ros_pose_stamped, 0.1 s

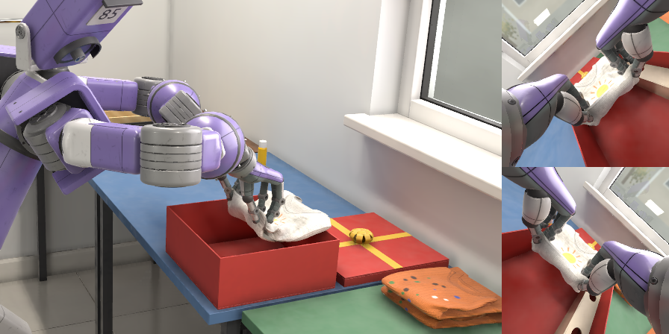R 486 -209 144, 11 1 -99, 95 30 11, 2, tips 14 34 125, 22 50 126, 3 52 126, -12 47 122. L 481 -85 145, 11 1 -99, -97 21 -11, 1, tips 15 -36 125, 21 -52 126, 4 -52 127, -13 -47 122. Base. Camera -182 -1581 753, 40 86 -32, 91 -40 6
right_pose: {position: {x: 0.4863, y: -0.2086, z: 0.1436}, orientation: {x: 0.589, y: 0.806, z: 0.036, w: 0.042}}
right_gripper: {position: 0.0021}
right_thumb: {thumb_x: 0.0144, thumb_y: 0.0336, thumb_z: 0.1246}
right_index: {index_x: 0.0217, index_y: 0.0498, index_z: 0.1255}
right_middle: {middle_x: 0.0029, middle_y: 0.0518, middle_z: 0.1265}
right_ring: {ring_x: -0.0124, ring_y: 0.0474, ring_z: 0.1217}
left_pose: {position: {x: 0.4811, y: -0.0847, z: 0.1450}, orientation: {x: -0.628, y: 0.777, z: -0.033, w: 0.045}}
left_gripper: {position: 0.0011}
left_thumb: {thumb_x: 0.0154, thumb_y: -0.0357, thumb_z: 0.1254}
left_index: {index_x: 0.0215, index_y: -0.0519, index_z: 0.1261}
left_middle: {middle_x: 0.0045, middle_y: -0.0517, middle_z: 0.1267}
left_ring: {ring_x: -0.0129, ring_y: -0.0475, ring_z: 0.1222}
base: {forward: 0.0000, left: 0.0000, turn_left: 0.000}

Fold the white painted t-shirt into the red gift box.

right_pose: {position: {x: 0.4834, y: -0.2090, z: 0.1392}, orientation: {x: 0.589, y: 0.806, z: 0.033, w: 0.039}}
right_gripper: {position: 0.0000}
right_thumb: {thumb_x: 0.0215, thumb_y: 0.0802, thumb_z: 0.0982}
right_index: {index_x: 0.0171, index_y: 0.0213, index_z: 0.1093}
right_middle: {middle_x: 0.0054, middle_y: 0.0355, middle_z: 0.1167}
right_ring: {ring_x: -0.0123, ring_y: 0.0476, ring_z: 0.1219}
left_pose: {position: {x: 0.4788, y: -0.0844, z: 0.1415}, orientation: {x: -0.628, y: 0.776, z: -0.032, w: 0.044}}
left_gripper: {position: 0.0000}
left_thumb: {thumb_x: 0.0215, thumb_y: -0.0839, thumb_z: 0.0962}
left_index: {index_x: 0.0177, index_y: -0.0215, index_z: 0.1090}
left_middle: {middle_x: 0.0052, middle_y: -0.0348, middle_z: 0.1170}
left_ring: {ring_x: -0.0127, ring_y: -0.0474, ring_z: 0.1219}
base: {forward: 0.0001, left: 0.0002, turn_left: 0.000}
